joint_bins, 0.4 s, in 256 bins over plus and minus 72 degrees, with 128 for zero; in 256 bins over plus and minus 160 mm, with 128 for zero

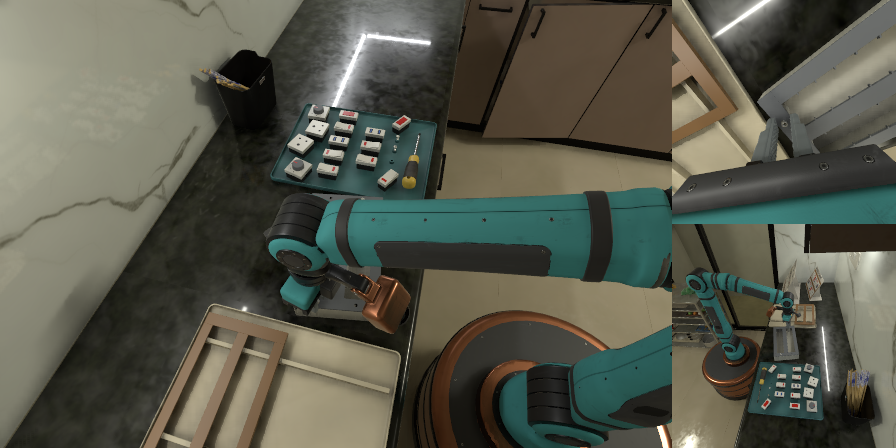R joints 12 -5 114 0 71 -166, 582 -108 62, 0 0 -100, -43 -90 0, 19. Base. Camera 513 157 692, 6 -57 -82, -100 -6 -3

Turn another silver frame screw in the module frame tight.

128 128 128 128 128 135 0 128 128 128
